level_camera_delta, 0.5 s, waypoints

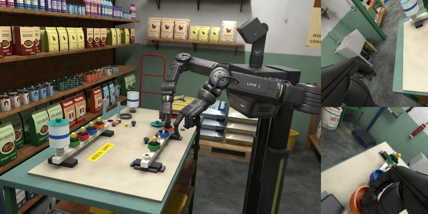R 63 495 1395, 0 100 1, -12 1 -99, 24, tips 12 17 104, 21 53 106, 5 54 105, -8 34 55, -17 33 50. L 108 334 882, 0 100 0, 91 0 42, 69, tips 13 2 105, 20 -80 105, 5 -80 105, -8 -33 55, -18 -33 50. Base. Camera 598, 1 28 96, 100 -5 0

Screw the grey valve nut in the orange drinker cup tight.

R499500500498620500480t504531489i497482493m499486493r500500497l500500498 L500500500500500500499t500499500i500500500m500500500r500499499l500500500 B500500500
